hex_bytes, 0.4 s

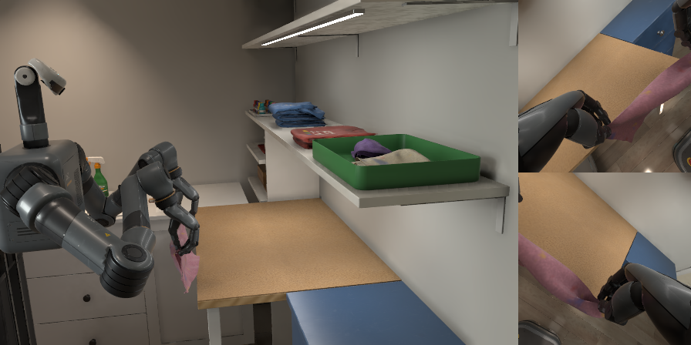R -245 495 1265, -26 96 -4, 96 26 14, 0, tips 17 44 121, 24 57 124, 6 57 124, -13 52 121. L -277 485 1514, -27 96 -1, -96 -27 -1, 0, tips 18 -47 121, 25 -63 123, 6 -55 126, -13 -56 121. Base. Camera 1463, -1 22 98, 100 4 0

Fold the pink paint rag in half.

80381C94A82A7FE801FFF8008008008008008008008008008008008007FF7F48DE7DB7E2840FFF800800800800800800800800800800800800800800800
